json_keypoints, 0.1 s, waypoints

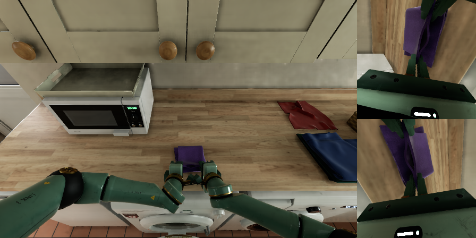R 421 -103 952, 80 16 -58, 59 1 81, 7. L 417 -4 958, 80 -14 -58, -58 0 -81, 6. Base. Head 0 46. Camera 99 0 1584, 70 0 -72, 0 -100 0
{"right": {"points": [325.7, -122.5, 1022.0, 413.4, -103.6, 941.2, 429.1, -103.3, 962.7]}, "left": {"points": [320.5, 12.6, 1027.3, 409.2, -4.5, 947.3, 424.5, -4.3, 968.5]}, "base": [0.0, 0.0, 0.000], "head": [0.001, 0.799]}

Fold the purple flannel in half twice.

{"right": {"points": [326.3, -122.3, 1016.0, 413.7, -103.6, 934.8, 429.8, -103.3, 956.6]}, "left": {"points": [321.3, 12.3, 1020.4, 409.8, -4.6, 940.1, 425.3, -4.4, 961.5]}, "base": [-0.1, -0.6, 0.000], "head": [0.001, 0.804]}
